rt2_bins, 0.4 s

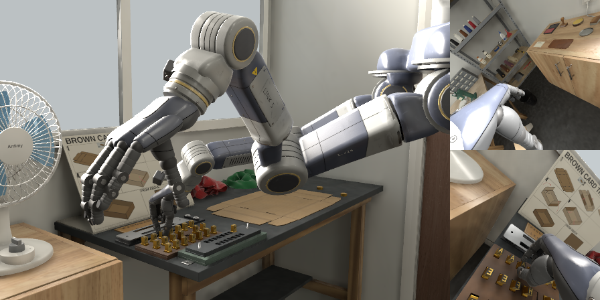R 668 -127 34, 2 -1 -100, 84 -54 2, 2, tips 15 34 124, 16 59 126, 6 43 74, -10 40 66, -22 39 60. L 522 457 263, 0 0 -100, -77 -64 0, 96, tips 15 12 123, 21 -106 124, 4 -106 125, -13 -107 122, -28 -104 102. Base. Camera 337 976 406, 15 -98 -13, -99 -15 1

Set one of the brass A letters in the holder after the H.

0 128 128 131 128 128 128 254 129 132 127 129 123 126 128 128 127 128 128 128 129 129 127 128 128 128 128 128 128 0 128 128 128 128 128 128 128 128 128 128 128 128 128 128 128 128 128 128
